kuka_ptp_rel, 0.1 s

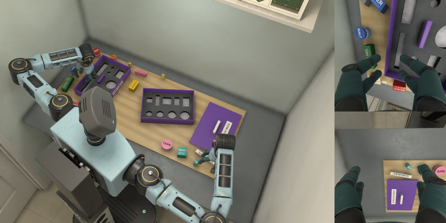R joints 81 93 -71 126 -84 98 109, 352 -369 219, 0 0 -100, -25 97 0, 112, tips 19 -66 131, 19 66 131, -19 66 131, -19 -66 131. L joints 82 93 -92 117 -106 91 -48, 352 474 118, -8 25 -96, 29 -92 -27, 36, tips 19 26 131, 19 -26 131, -19 -26 131, -19 26 131. Torso joints 699. Base. Camera -223 -514 1555, 41 30 -86, 64 -77 3

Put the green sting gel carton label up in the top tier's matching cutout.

R: PTP_REL {A1 -0.31, A2 -0.02, A3 0.32, A4 -0.02, A5 0.01, A6 0.01, A7 0.01}
L: PTP_REL {A1 0.69, A2 1.38, A3 -2.21, A4 -2.23, A5 -1.00, A6 -1.90, A7 -2.11}
L: GRIP(35.7)
